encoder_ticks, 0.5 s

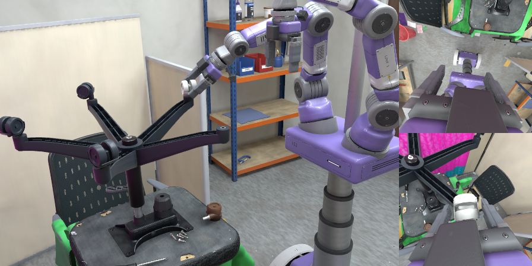R joints -71 43 -85 101 -2 25 5, 561 -228 524, 64 -40 -66, -20 -91 35, 73. L joints -41 22 -21 61 -11 105 19, 418 99 637, 0 0 -100, 0 -100 0, 94. Torso joints 366. Camera 1117 932 860, -42 -83 -37, -88 47 -4
1237,2538,1086,3202,2031,2337,2110,73,1577,2302,1813,2744,1920,3244,2269,94,366

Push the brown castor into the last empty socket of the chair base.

1072,2513,964,3244,2001,2406,2118,94,1565,2315,1849,2879,1838,3149,2116,94,366
